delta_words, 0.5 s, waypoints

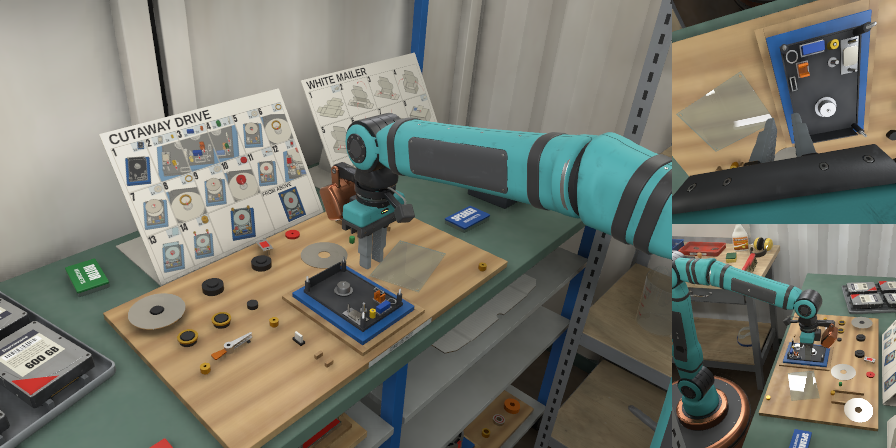R 71 568 847, 0 100 -1, -72 0 -70, 22. Base. Camera 647, 1 51 86, 100 -1 0

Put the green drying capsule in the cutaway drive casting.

R left 22 down 21 away 146 cw 1 B500500500
